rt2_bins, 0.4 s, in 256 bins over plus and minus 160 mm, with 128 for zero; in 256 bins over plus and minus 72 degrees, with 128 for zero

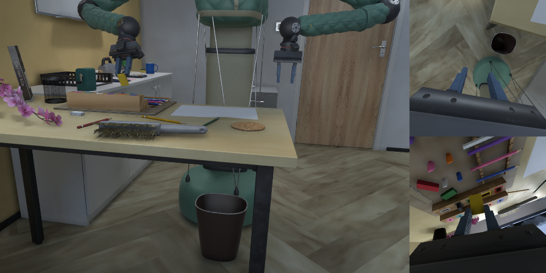R 645 -322 867, 58 10 -81, 5 99 16, 28. L 383 291 842, 0 0 -100, 0 -100 0, 46. Base. Camera 1739 190 958, -95 -17 -27, -18 98 2

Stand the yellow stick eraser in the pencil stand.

0 146 142 122 125 89 126 254 128 128 128 128 128 128 149 128 128 128
